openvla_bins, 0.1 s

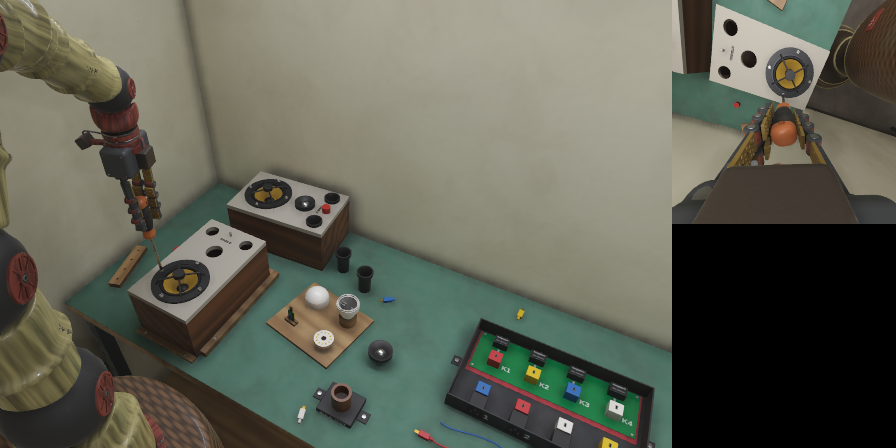R -393 -17 1033, -2 77 64, -15 63 -76, 31. Base. Camera 954, 0 -76 -65

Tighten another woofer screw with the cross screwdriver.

128 128 128 128 163 158 1 128 128 128
